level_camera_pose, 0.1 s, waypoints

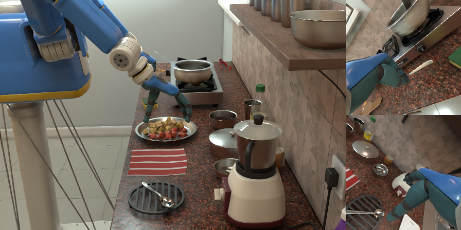R -30 449 1110, 0 100 0, 100 0 9, 96, tips 15 -12 123, 21 106 124, 4 106 125. L -143 629 2161, -2 100 5, -98 -1 -19, 0, tips 14 -41 125, 17 -50 125, 6 -44 68. Base. Camera 736, -1 37 93, 100 3 0
R492612528500600500600500509096t500500500i500500500m500500500 L464657790498600505402499481000t500500500i500500500m500500500 B500500500

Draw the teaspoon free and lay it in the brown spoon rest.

L464657790498600506402499482000t502495499i501505498m500500499 B503532500
